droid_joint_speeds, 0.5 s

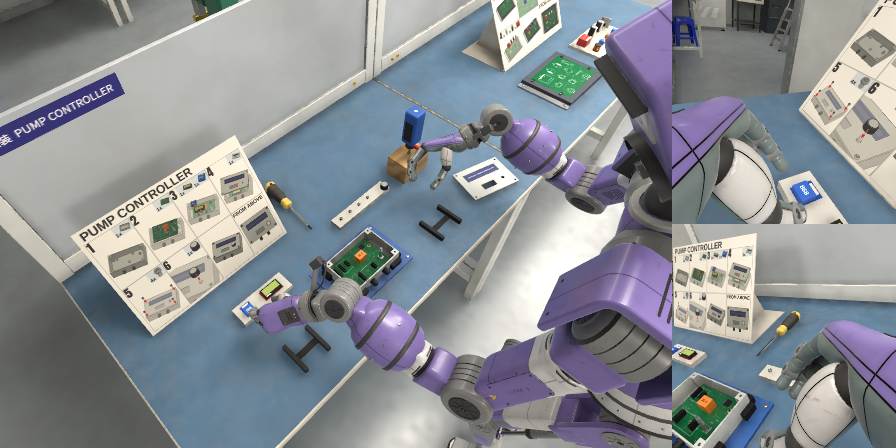R joints 30 27 0 110 63 -72 23, 483 -149 161, -6 70 -71, 100 9 0, 40, tips 15 19 124, 21 74 125, 4 74 125, -12 75 122. L joints 37 12 1 90 -17 -57 87, 620 320 86, 65 -20 -74, -35 -94 -5, 21, tips 15 -22 125, 15 -72 125, 7 -44 74, -10 -40 67. Torso joints 476. Base. Camera 214 596 1006, 35 -48 -80, -82 -57 -2

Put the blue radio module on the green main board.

[0.00, 0.00, 0.00, 0.00, 0.00, 0.00, 0.00, 0.58, 0.000, 0.000, 0.000, 0.000, 0.000, 0.000, 0.000, 0.000, 0.000, 0.000, 0.000, 0.000, 0.09, 0.02, -0.13, -0.34, -0.31, 0.03, 0.64, 0.78, 0.000, 0.000, 0.000, 0.000, 0.000, 0.000, 0.000, 0.000, 0.000, 0.000, 0.000, 0.000, 0.000, 0.000, 0.000, 0.000]
